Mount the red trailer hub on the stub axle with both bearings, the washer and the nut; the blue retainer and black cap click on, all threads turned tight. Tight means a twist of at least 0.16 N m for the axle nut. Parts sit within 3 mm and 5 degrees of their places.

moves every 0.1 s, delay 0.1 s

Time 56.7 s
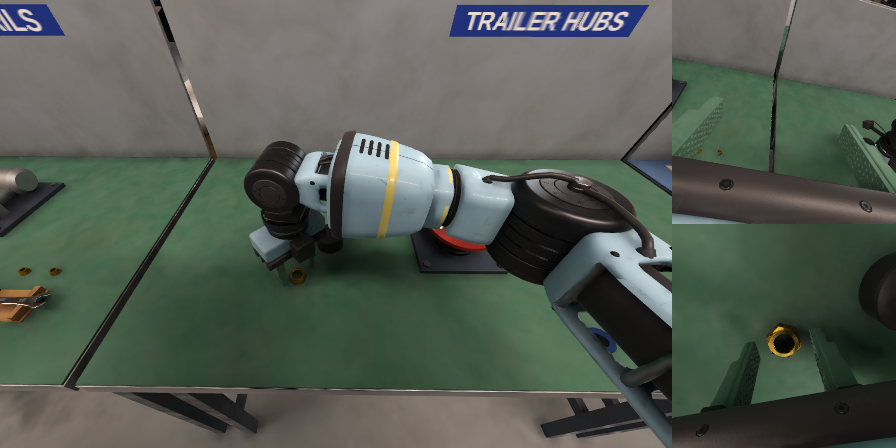C545 R482605321500600500573500568049e556549299 L391511287511538592599498489110e355558215

R500507500
R500503500
hold
R500500500500500500460
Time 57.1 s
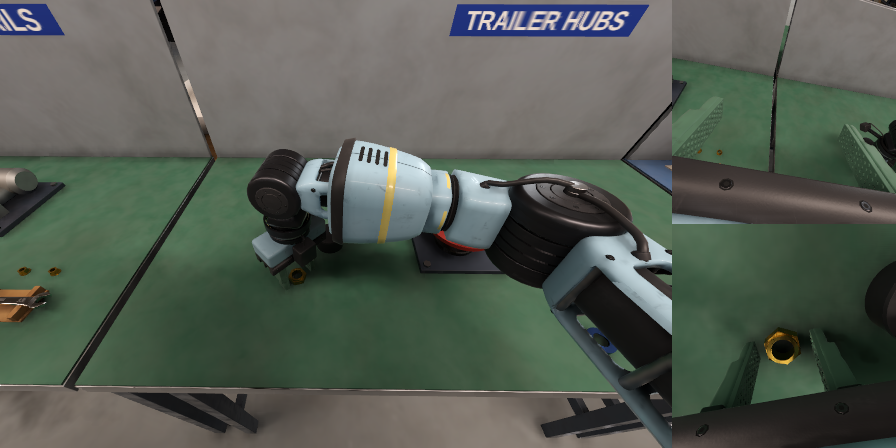C545 R482607321500600500571500570049e556550299 L391511287511538592599498489110e355558215

R500500500500500500460
R500500500500500500460
R500499500500500500465
hold
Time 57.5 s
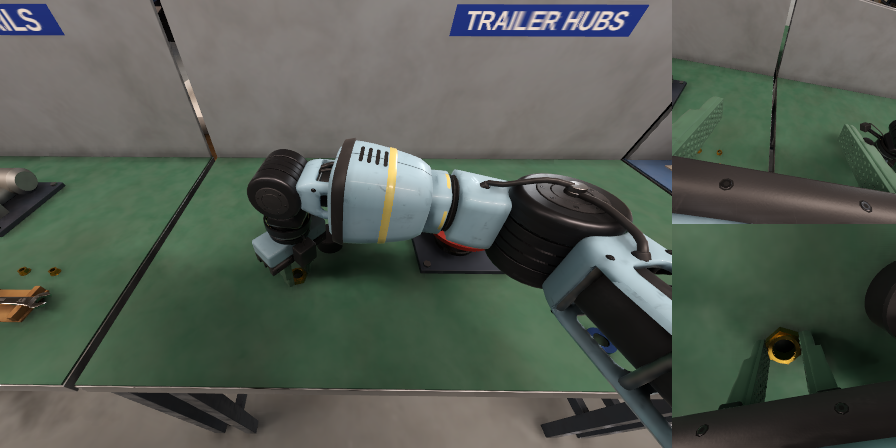C545 R482607321500600500571500570029e556550299 L391511287511538592599498489110e355558215

R500500500
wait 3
R500494500
R501487500
R509480501500501500500
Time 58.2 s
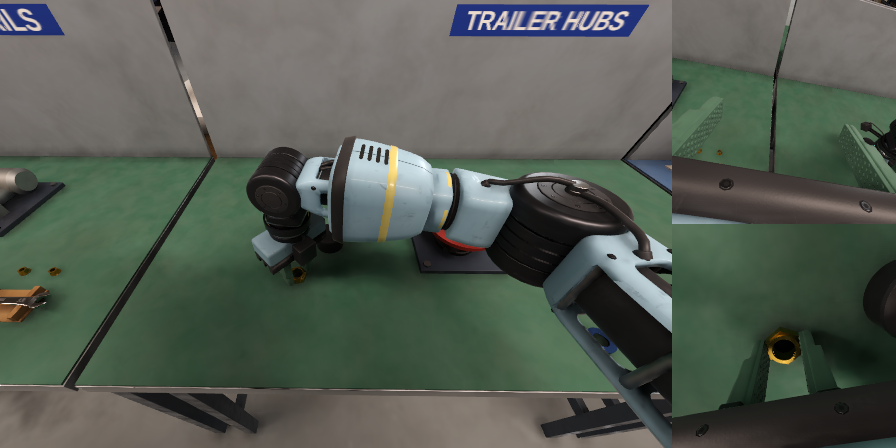C545 R482606321500600501571500570029e556550299 L391511287511538592599498489110e355558215

R520478503500502500500
R534478506500504500500
R544479507500505500500
R549480508499505500500e542488497
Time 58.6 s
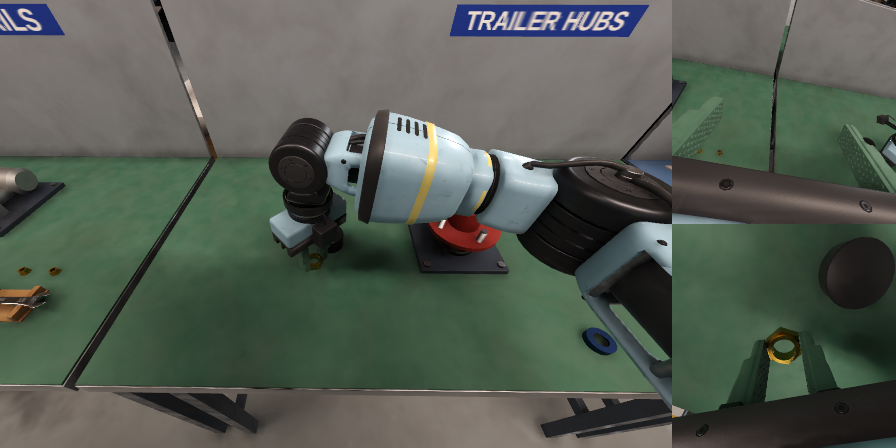C545 R493596323500600501574500567029e564546300 L391511287511538592599498489110e355558215

R549480508499505500500e542487494
R549481508500505499500e540489492
R549481508500505499500e538491490
R549480508500505500500e538492488
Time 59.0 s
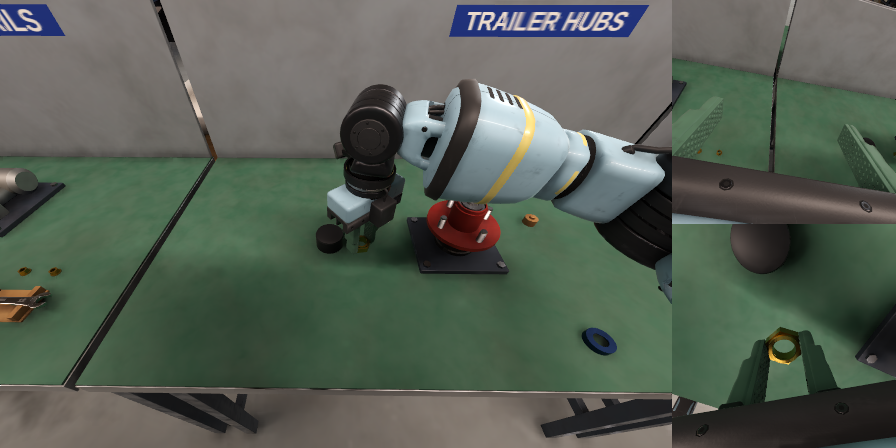C545 R514588326500600501579500561029e583541297 L391511287511538592599498489110e355558215

R549480508500505500500e537492486
R550481508499505500500e534492485
R549479508500505500500e533491483
R549480508500505499500e528492484
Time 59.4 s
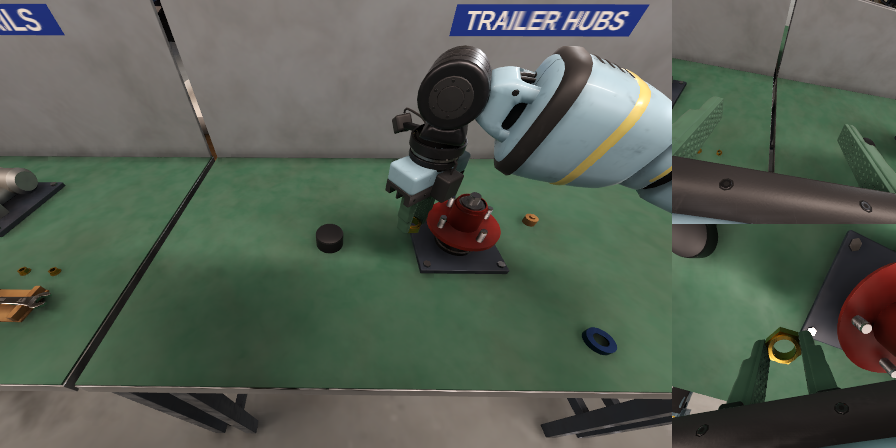C545 R535579330499600500583500555029e599538291 L391511287511538592599498489110e355558215

R549482508500505499500e527494483
R547483508500505500500e525494483
R543487507500504500500e521497485
R526491504e511495491
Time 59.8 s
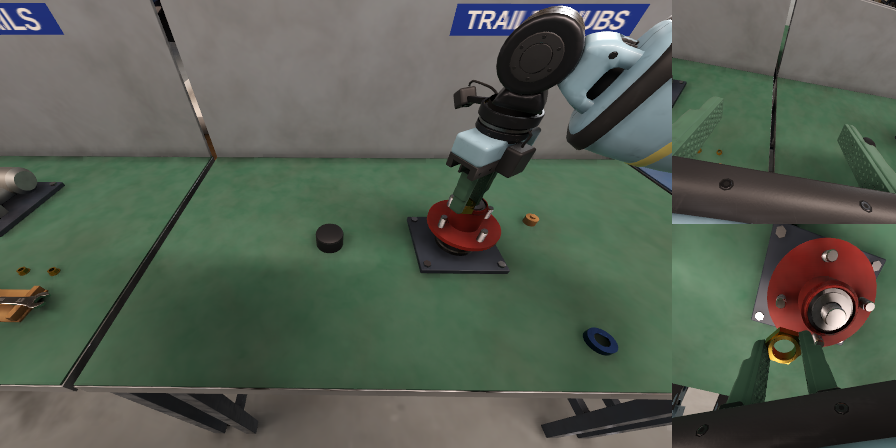C545 R556571333500600500587500549029e611534284 L391510287511539592599498489110e355558215

R509496502e503496497
Re499501501
hold
hold
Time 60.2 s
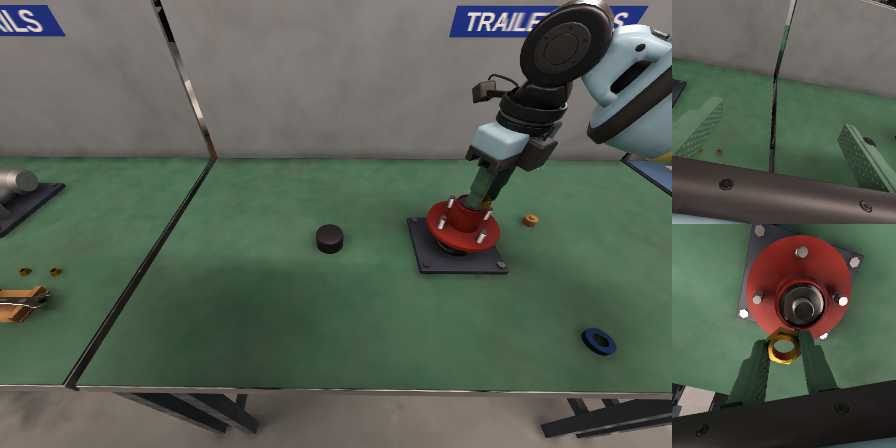C545 R560571334500600500588500548029e614534281 L391511287511539592599498489110e355558215

hold
hold
R502501506
R504501512499501500500
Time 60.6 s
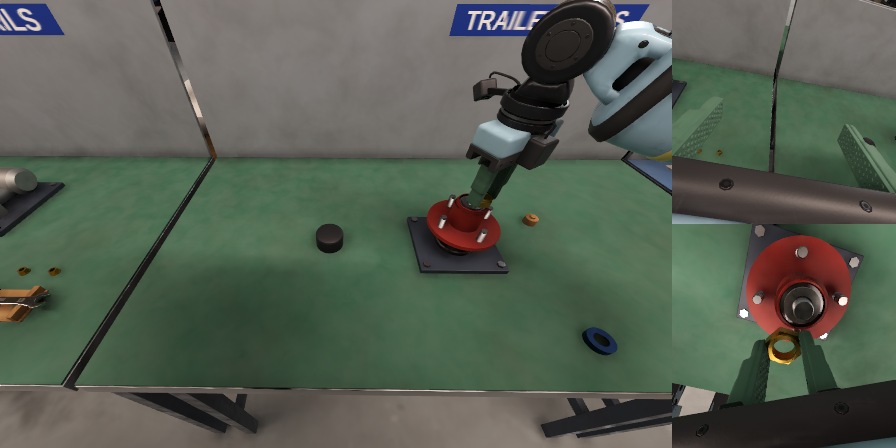C545 R560570334500600501588500548029e614534282 L391511287511538592599498489110e355558215

R506502517
R507503518
R505504512
R501505505
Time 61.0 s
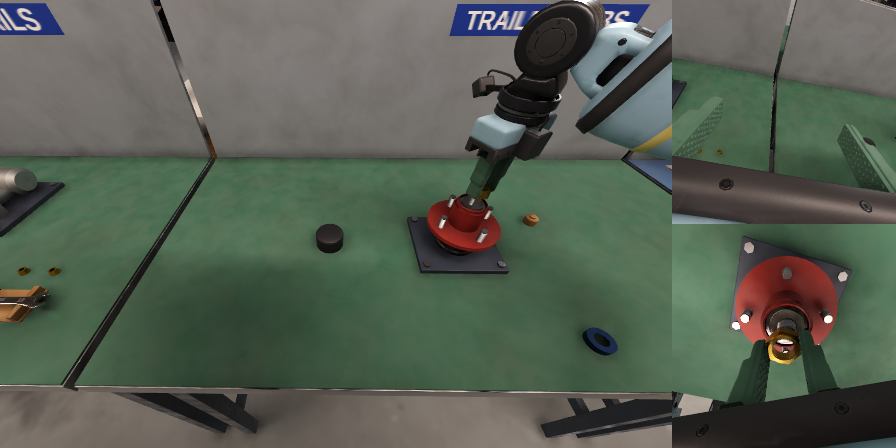C545 R563571341500600499588500547029e611535284 L391511287511539592599498489110e355558215

R500505501
R500505500
R500505500
R500504500
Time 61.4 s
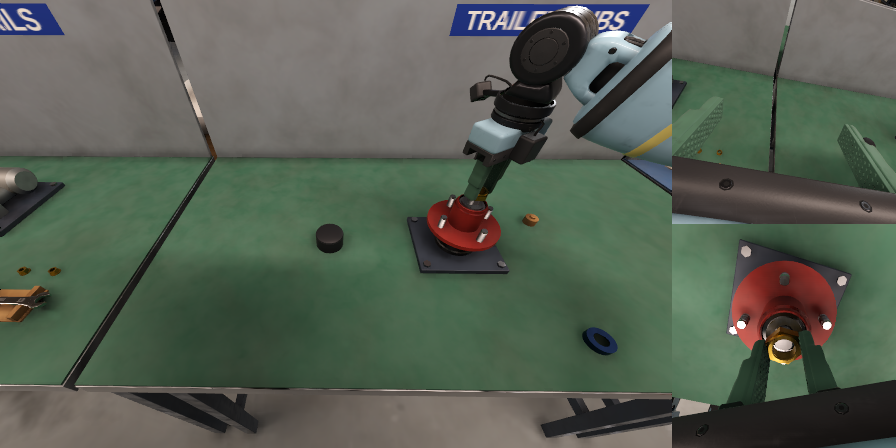C545 R563573341500600500588500547029e611536284 L391511287511538592599498489110e355558215

R500504500
hold
R500501500
hold
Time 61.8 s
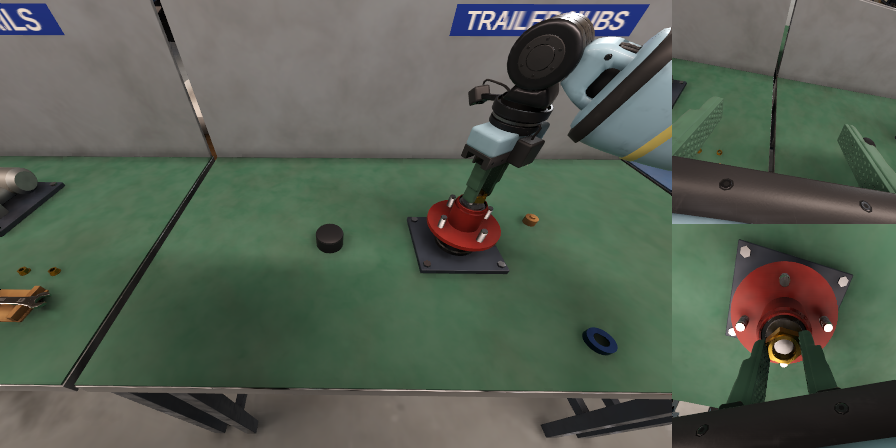C545 R563575342500600500588500547029e611536284 L391511287511538592599498489110e355558215

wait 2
R500501499
R500502499500503500500
R500502499499523500500e500498500
R500501499499544500500
R500501499499555500500
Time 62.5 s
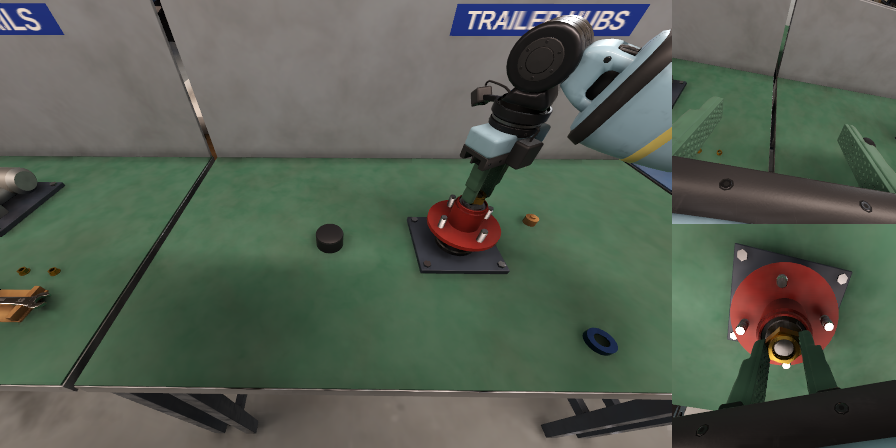C545 R563575341500600500594500535029e611536284 L391511287511539592599498489110e355558215

R500501499499557501500e500499500
R500501499499557501500
R500501499499557501500e501498499
R500501499499557501500
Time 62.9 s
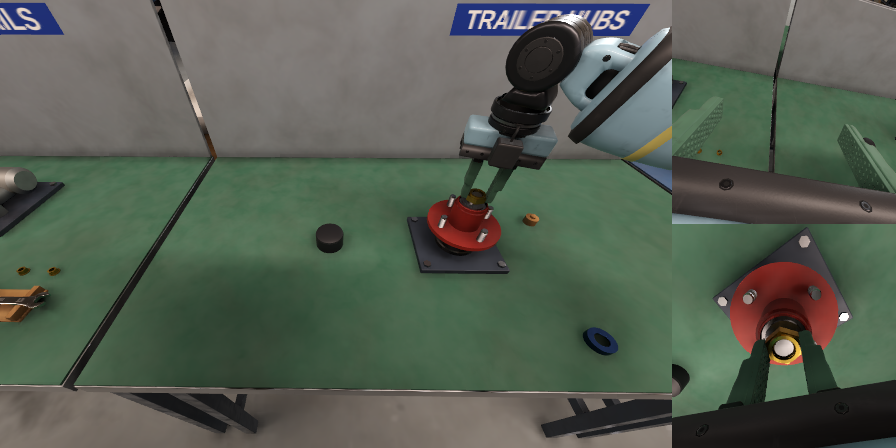C545 R563575341501600500589500455029e611536284 L391510287511538592599498489110e355558215

R500501499500557501500
R500501499500556501500e500498500
R500501499500556501500
R500501499500557501500
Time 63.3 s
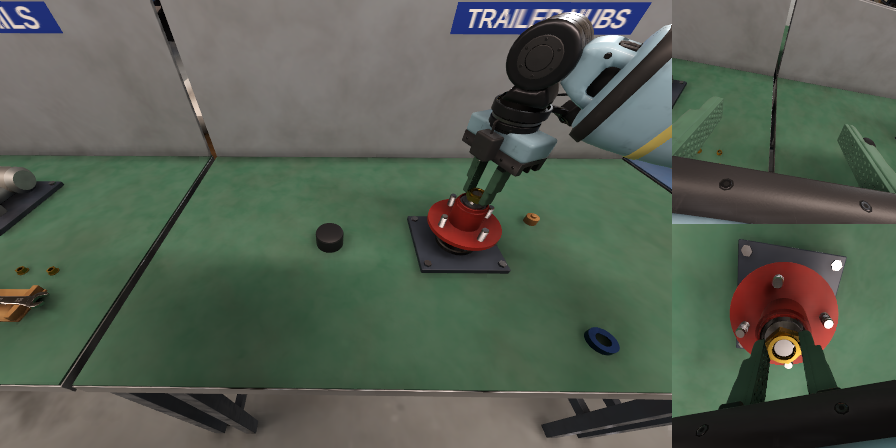C545 R563575341501600500526500403029e611535284 L391510287511538592599498489110e355558215

R500501499500557501500e501498499
R500501499500557501500
R500501499500557501500
R500501499500557501500e501498499
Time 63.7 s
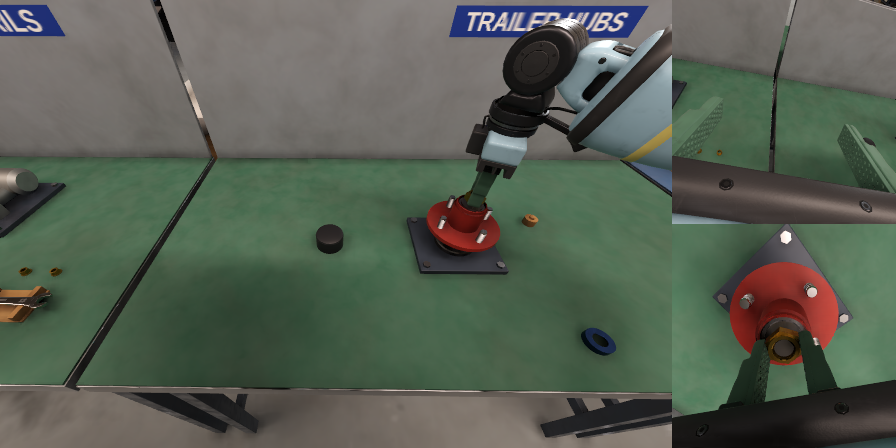C545 R563576342501600500445500416029e611535284 L391511287511538592599498489110e355559215

R500501500500557501500
R500501500500557501500
R500501500500557501500
R500501499500557501500e502499499
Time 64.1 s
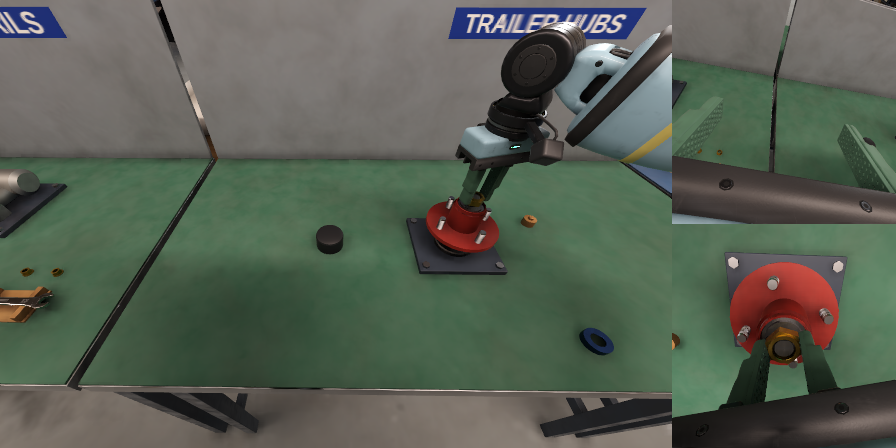C545 R563577342501600499401501485029e611535284 L391512287511538592599498489110e355559215

R500501499500557501500
R500501499500557501500e502497498
R500501500500556501500
R500501500500556501500
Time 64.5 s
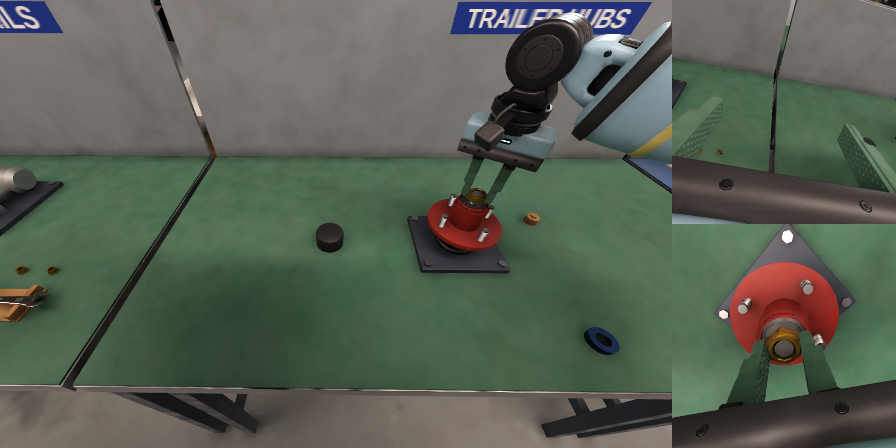C545 R563575341501600499423501564029e611533283 L391510287511538592599498489110e355558215

R500501500501557501500e502498499
R500501499501557501500
R500501499500553501500
R500501499500533501500
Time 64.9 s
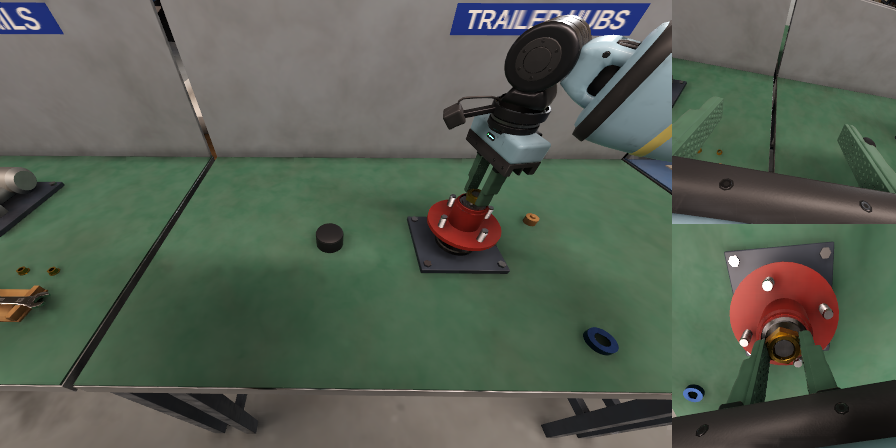C545 R563575341500600500497500600029e611532283 L391510287511539592599498489110e355558215

R500501499500513500500
hold
hold
R500501499500499500513
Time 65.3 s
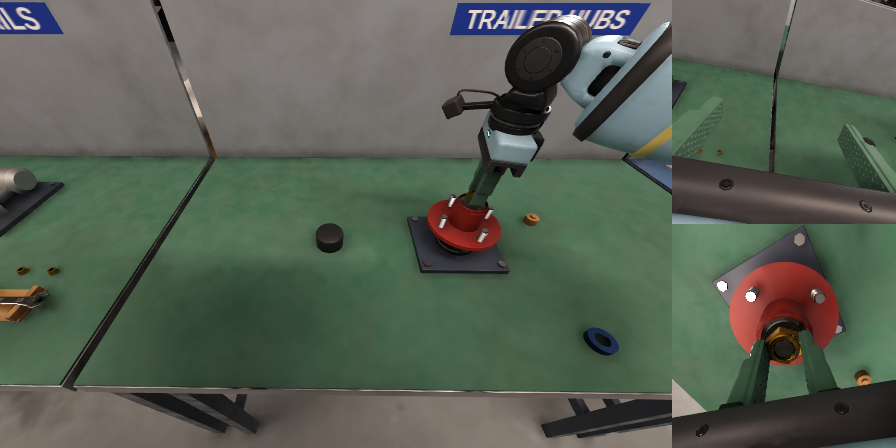C545 R563575341500600500527500596029e611532283 L391510287511538592599498489110e355558215

hold
hold
hold
R500500501500496500500
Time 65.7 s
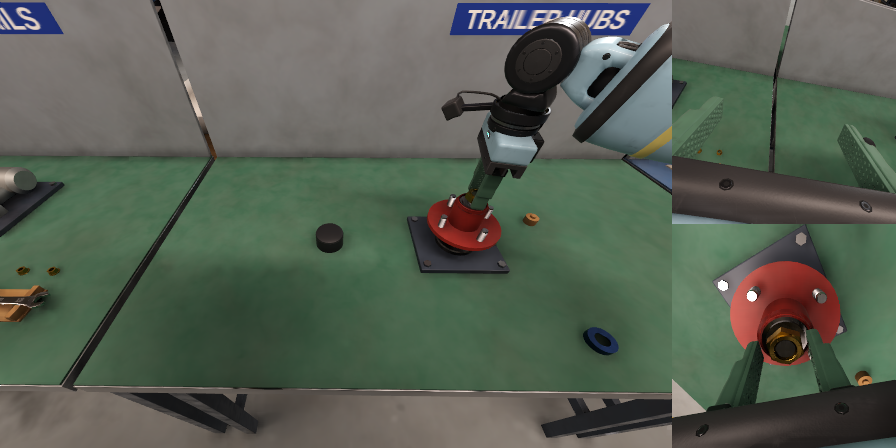C545 R563576341500600499526500596042e612532283 L391510287511538592599498489110e355558215

R500500501500476500500
R500500500500454500500e501500499
R500500500500443500500
R500500500500441500500
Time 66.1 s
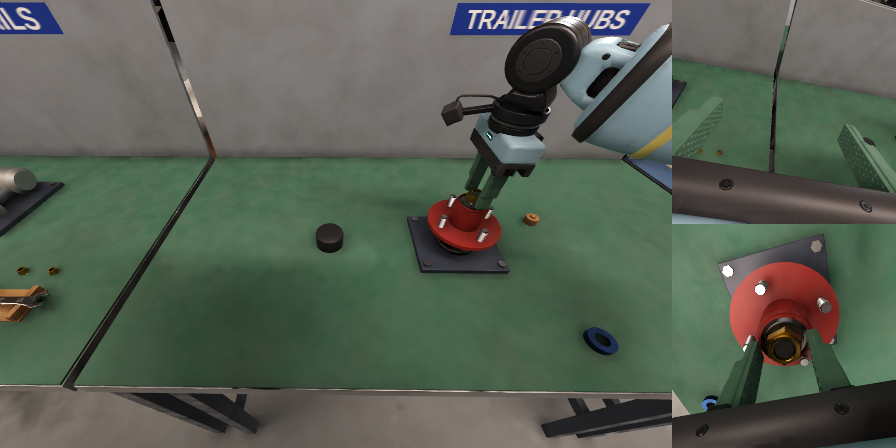C545 R563576341500600500492500600042e612533283 L391510287511538592599498489110e355558215

R500501500500441500500e500501500
R500499500501441500500
R500499500501441499500
R500501500500441499500
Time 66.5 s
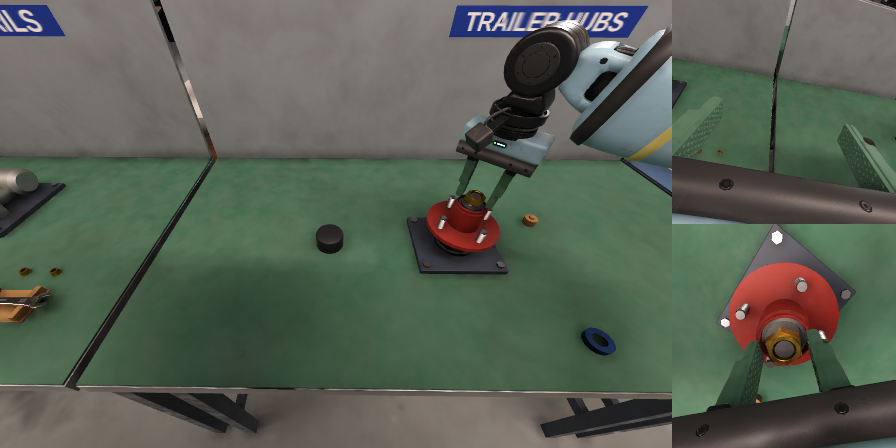C545 R563576342500600500418500558042e612534283 L391511287511538592599498489110e355559215

R500500500500441499500e500500500
R500500500500442500500
R500499500500442500500
R500500500500441499500e500502500
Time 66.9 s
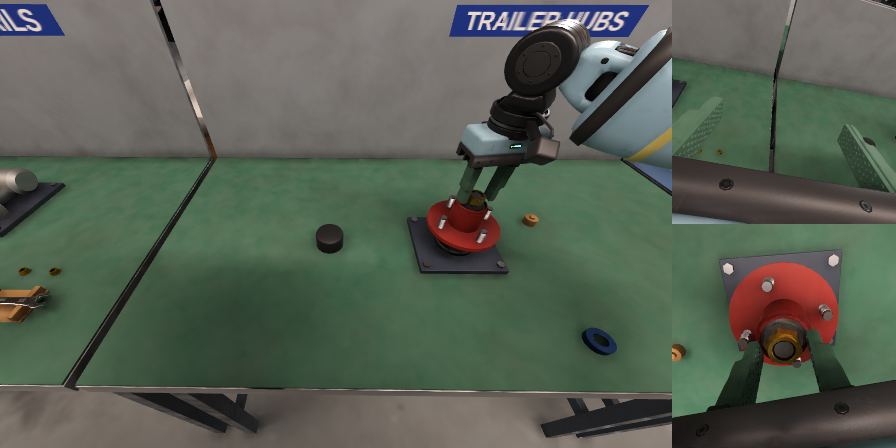C545 R563576341500600500403500475042e612534283 L391511287511539592599498489110e355558215

R500500500500441499500
R500500500500441499500e500501500
R500500500500441500500
R500500500500441500500e500500500
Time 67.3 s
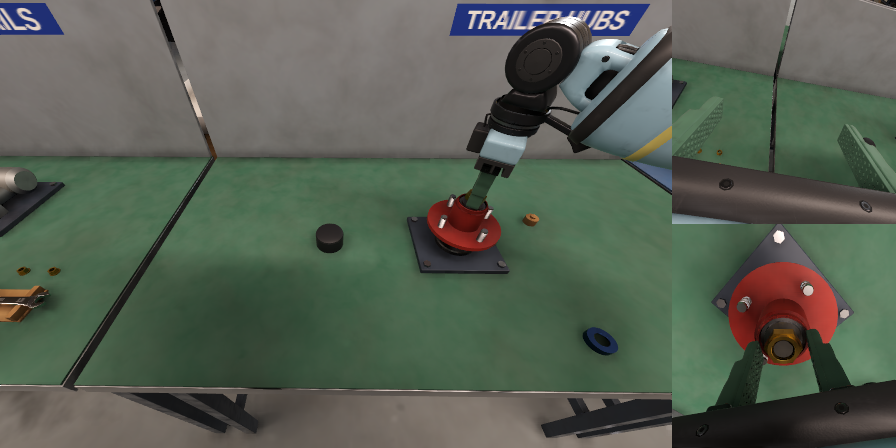C545 R563575341500600499457500410042e611535284 L391510287511538592599498489110e355558215

R500500500501441500500
R500500500501441500500
R500501500500441499500e500501500
R500500500500441499500
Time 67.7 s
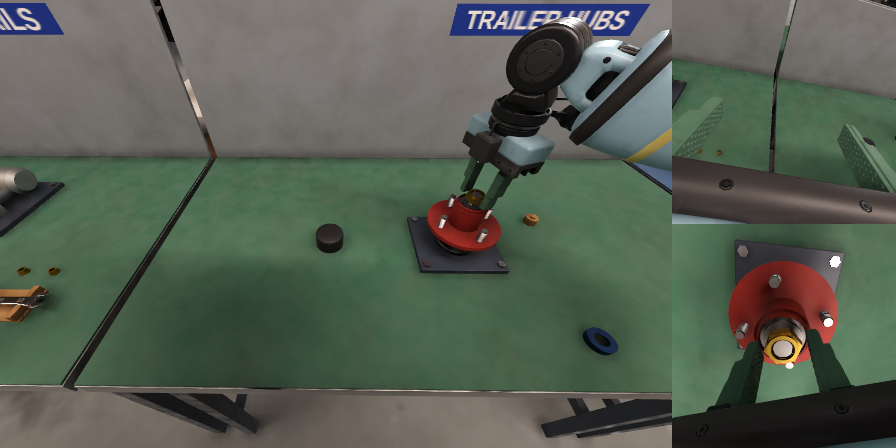C545 R563576341500600500542500409042e612536284 L391510287511538592599498489110e355558215

R500500500500441500500e500500500
R500500500500441500500
R500500500501442500500
R500500500501445500460e501500499
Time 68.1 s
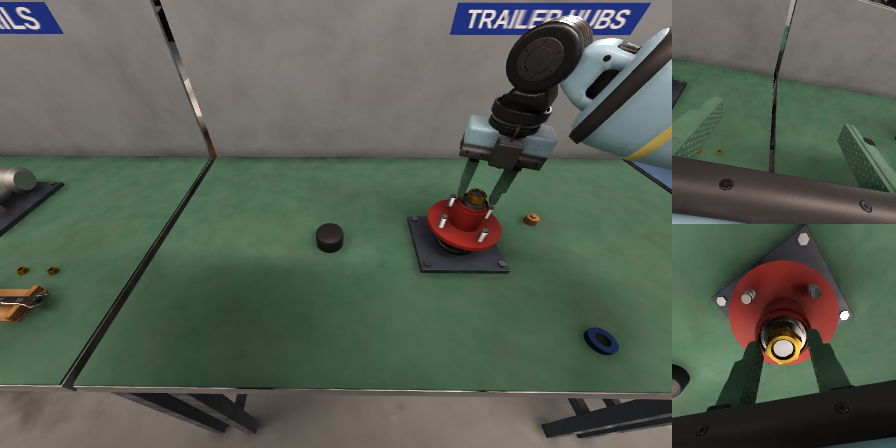C545 R563575341500600499596500474042e611536284 L391510287511538592599498489110e355557215

R501500500500465499460
R500500500500488499460
R500501500500498500500
R500501500500504500500
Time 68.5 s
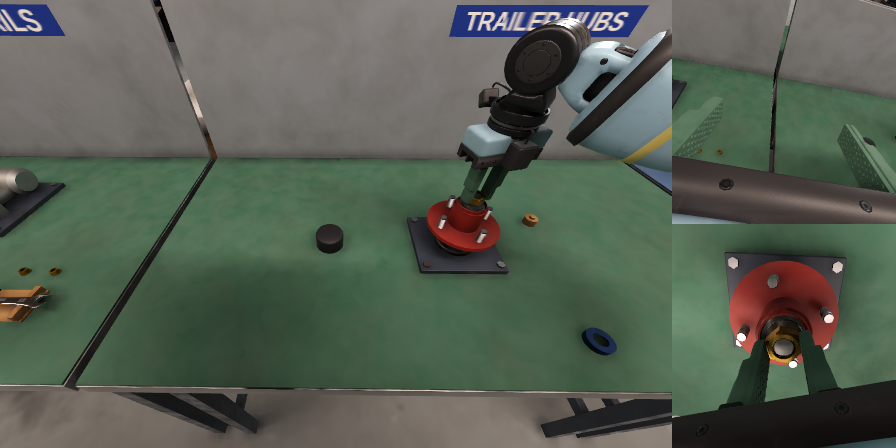C545 R563576341500600500597500526029e611536284 L391511287511538592599498489110e355558215

R500501500500525500500
R500501500500547500500
R500501500500557501500e501497499
R500501500500558501500
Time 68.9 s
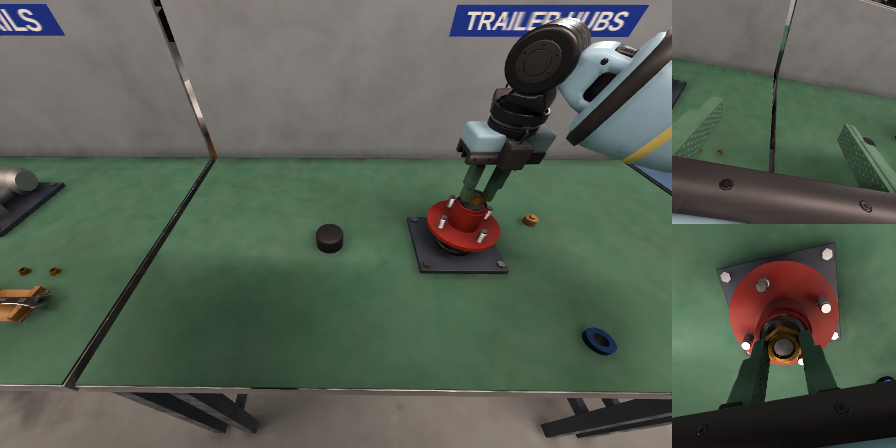C545 R563576341500600500600500491029e611537284 L391511287511538592599498489110e355558215

R500501500500559501500
R500501500500559501500
R501501500500559501500e501497499
R501501500500559501500
